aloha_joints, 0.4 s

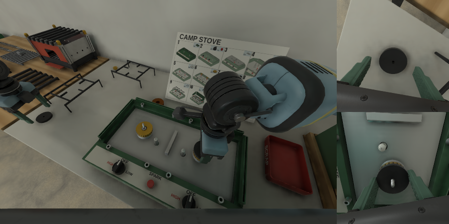R joints 117 34 -88 130 -88 92 15, 354 -105 958, 2 -1 -100, 99 -15 2, 57. L joints 109 63 -87 63 89 -85 -98, 548 561 899, 1 -1 -100, 99 -15 1, 82. Torso joints 416. Base. Head 0 49. Camera 187 0 1319, 66 0 -76, 0 -100 0
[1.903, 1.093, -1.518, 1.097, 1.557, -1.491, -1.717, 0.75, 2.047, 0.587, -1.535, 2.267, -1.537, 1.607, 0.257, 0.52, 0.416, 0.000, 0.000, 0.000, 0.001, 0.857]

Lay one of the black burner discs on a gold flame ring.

[1.853, 1.085, -1.516, 1.084, 1.556, -1.441, -1.722, 0.75, 2.047, 0.587, -1.536, 2.269, -1.539, 1.606, 0.258, 0.43, 0.416, 0.000, 0.000, 0.000, 0.003, 0.856]
